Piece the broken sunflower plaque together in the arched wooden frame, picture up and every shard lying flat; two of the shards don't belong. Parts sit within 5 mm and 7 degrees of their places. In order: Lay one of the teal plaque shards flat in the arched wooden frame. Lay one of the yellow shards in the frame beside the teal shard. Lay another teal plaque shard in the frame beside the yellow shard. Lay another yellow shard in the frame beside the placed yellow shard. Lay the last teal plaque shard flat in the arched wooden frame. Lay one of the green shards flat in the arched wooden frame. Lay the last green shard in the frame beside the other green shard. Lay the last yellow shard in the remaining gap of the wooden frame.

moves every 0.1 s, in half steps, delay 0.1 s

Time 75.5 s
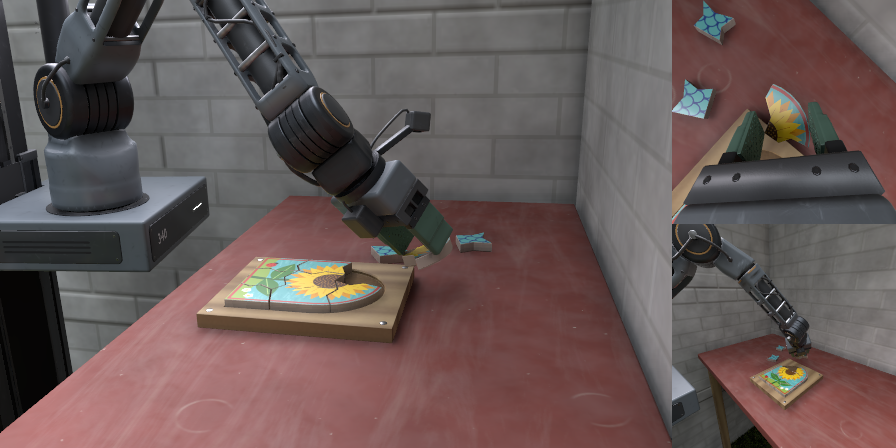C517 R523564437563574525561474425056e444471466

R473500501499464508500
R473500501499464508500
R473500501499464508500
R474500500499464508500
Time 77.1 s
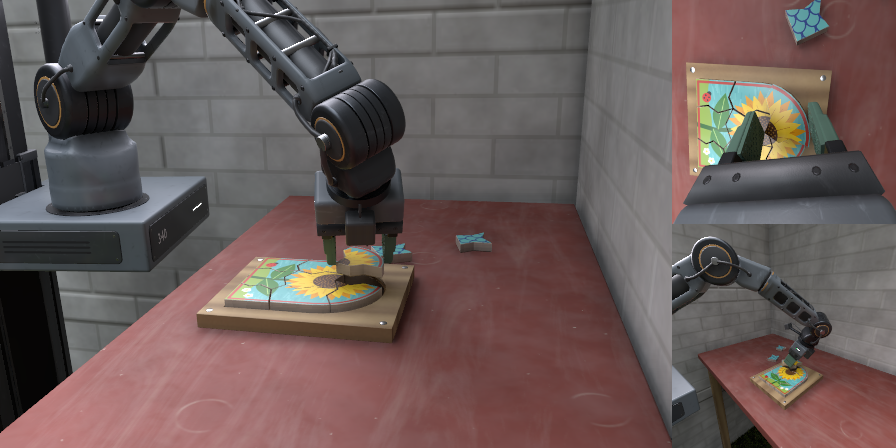C517 R504567437499585553600500501056e450482459

hold
R501504502
R503508500
R503510500
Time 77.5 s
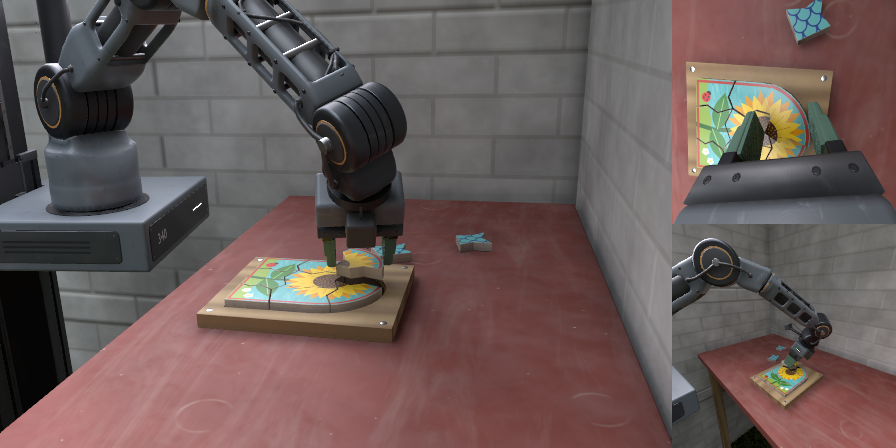C517 R505568437499585553600500501056e451483459

R502512499
R499514498
R497512500
R497508500
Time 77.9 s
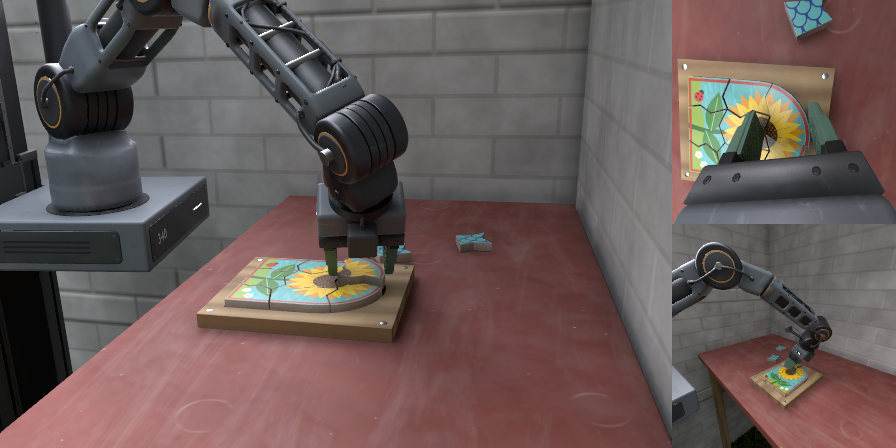C517 R505571437499585553600500501056e451484459

hold
hold
R500500500
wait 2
R500500500500500500510
R500500500500500500506
hold
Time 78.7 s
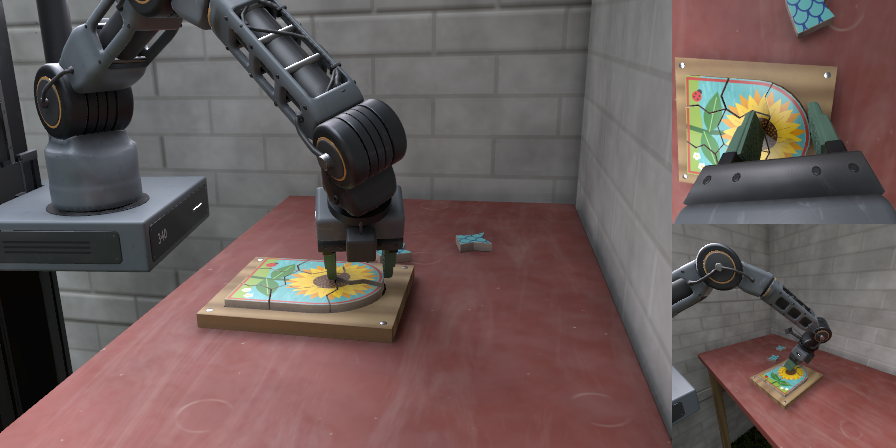C517 R504571437499585553600500501056e451484458

hold
hold
hold
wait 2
R500490500
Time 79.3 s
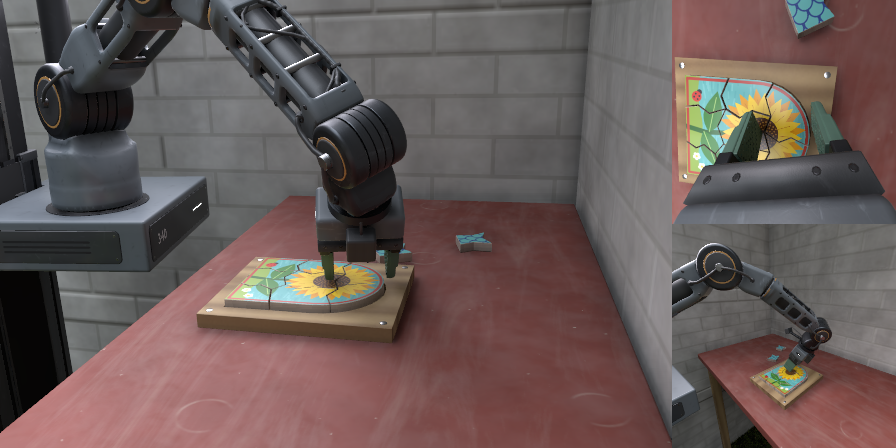C517 R504571437499585553600500501062e451484458

R498480501500500500532
R495464504
R491452507
R481442512
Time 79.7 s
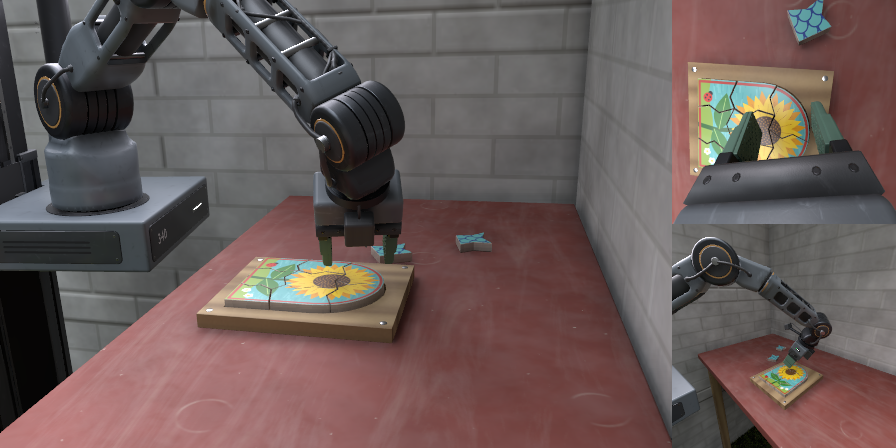C517 R503564438500585553600500501065e449480460

R472438519
R464436525
R462438527
R464446525
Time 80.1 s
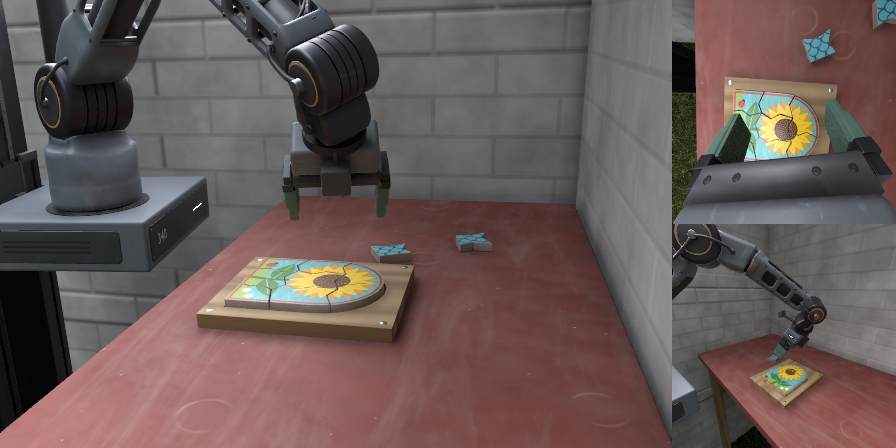C517 R496550443500585553600500501094e441468467

R464458523
R474474518
R483488511
R492496506
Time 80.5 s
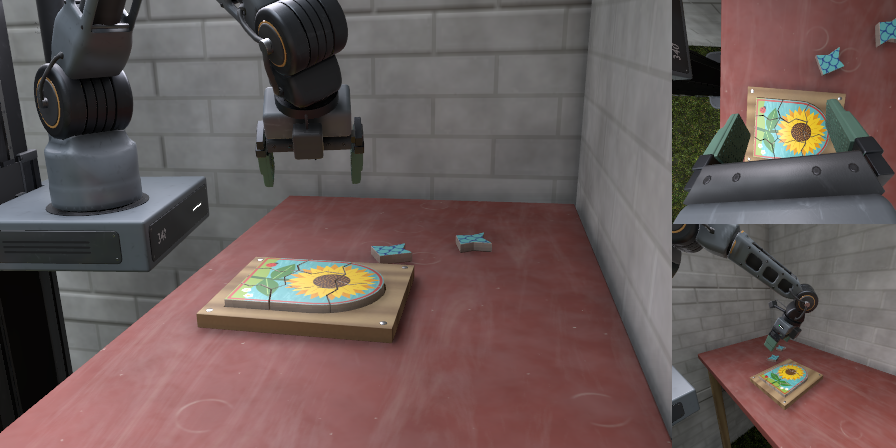C517 R490544447500585553600500501094e436462471

hold
hold
hold
hold
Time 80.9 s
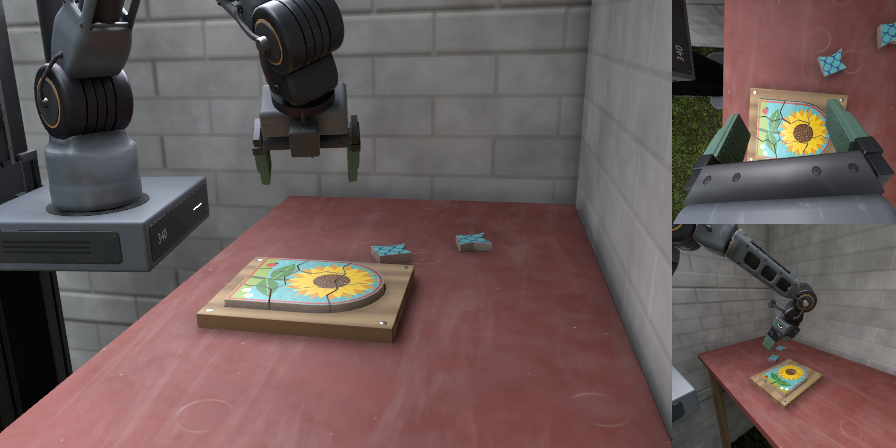C517 R490544447499585553600500501094e436462471

hold
hold
hold
hold
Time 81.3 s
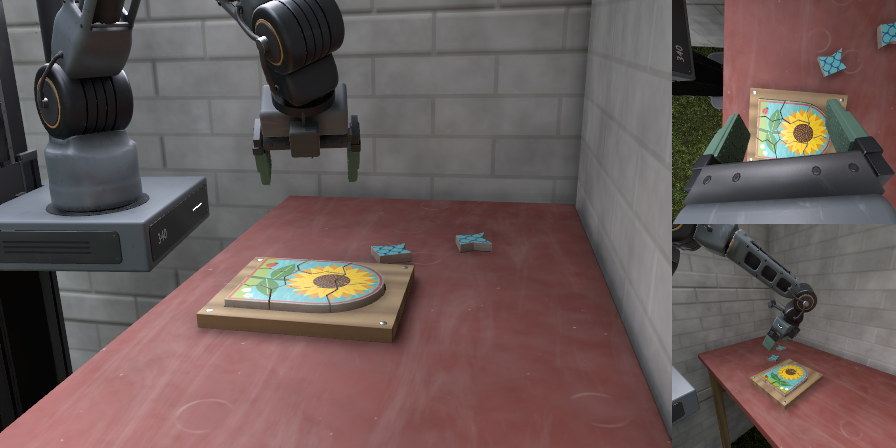C517 R490544447499585553600500501094e436462471

done
